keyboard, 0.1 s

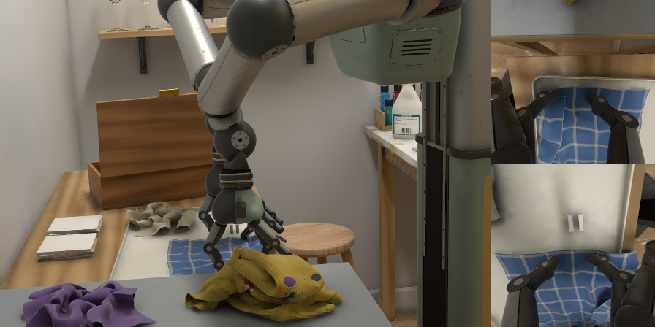R -54 489 1552, 0 100 -1, 100 0 2, 39, tips 0 -30 144, 23 103 129, 0 27 146, -23 101 130. L -32 489 1327, -1 98 -18, -100 -1 0, 40, tips 0 30 145, 23 -103 129, 0 -28 146, -23 -101 130. Base. Camera 511, -1 22 98, 100 5 0

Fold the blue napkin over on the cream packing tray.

R> f1 z3 middle 0 1 0 L> x1 thumb 0 0 1
